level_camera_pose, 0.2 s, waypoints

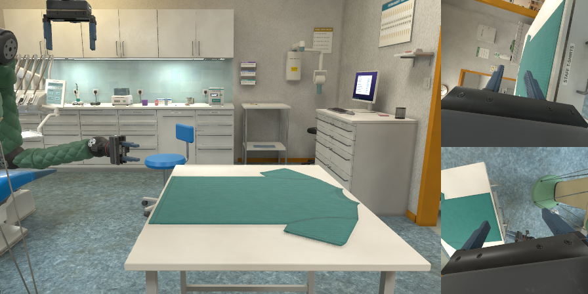R -431 -93 994, 1 99 -14, -100 0 -8, 110. L -326 279 1247, 86 1 -50, -1 100 0, 44. Base. Camera 1228, 0 20 98, 100 0 0
R392477499501599486400500492110 L418570562586501450499600500044 B500500500

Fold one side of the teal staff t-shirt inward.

R392476498 B506502500
